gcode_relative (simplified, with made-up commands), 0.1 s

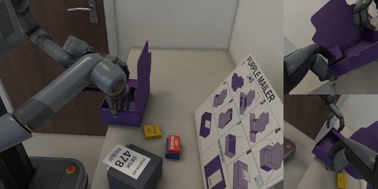R 497 -62 862, -1 -3 -100, 4 100 -3, 27, tips 16 23 124, 25 66 123, 6 68 123, -15 70 121. L 454 160 847, 38 -10 -92, -92 1 -38, 65, tips 17 -9 124, 27 -87 124, 6 -94 126, -16 -85 121. Base. Camera 648 -687 1394, -8 80 -59, 100 8 -2

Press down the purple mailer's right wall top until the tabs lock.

T1 G91 G1 X0.1 Y0.5 Z-0.9 A0.2 B-0.1 C0.1 S30.2
T1 M100 (index) -0.6 0.9 0.2
T2 G91 G1 X0.0 Y0.0 Z0.0 A0.0 B0.0 C0.0 S50.4
T2 M100 (middle) 0.0 1.0 -0.2
